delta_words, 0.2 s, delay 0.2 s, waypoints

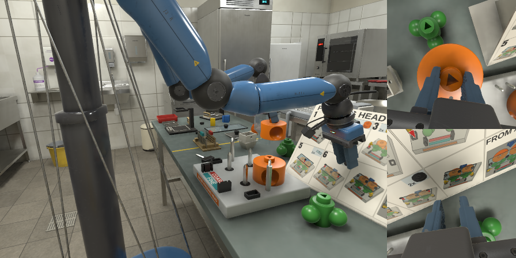R 432 282 595, 34 94 7, 19 0 -98, 25. L 330 231 924, 34 94 -1, -7 1 -100, 34. Base. Camera 1208, -1 28 96, 100 3 0

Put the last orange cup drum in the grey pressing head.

R right 1 down 11 near 1 tipaway 0 L right 1 down 10 near 1 tipnear 1 close 9 B500500500
